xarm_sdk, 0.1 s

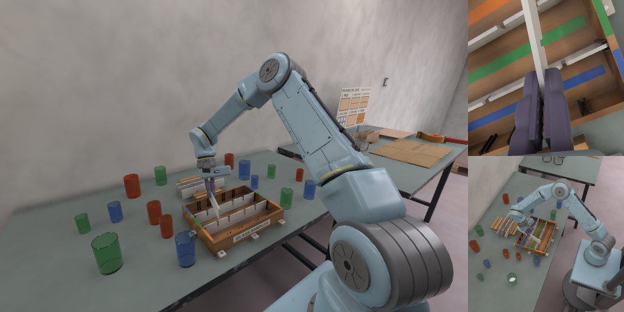R 538 24 108, -44 13 -89, 26 96 1, 3. Base. Camera -4 315 476, 76 -54 -35, -58 -82 1
arm.set_servo_cartesian([538.2, 23.9, 108.5, 179.6, -27.1, 164.9])
arm.set_gripper_position(36)
base.move(0.0, 0.0, 0.0)

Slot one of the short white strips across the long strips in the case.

arm.set_servo_cartesian([515.4, 33.6, 105.1, 179.6, -27.2, 174.1])
arm.set_gripper_position(0)
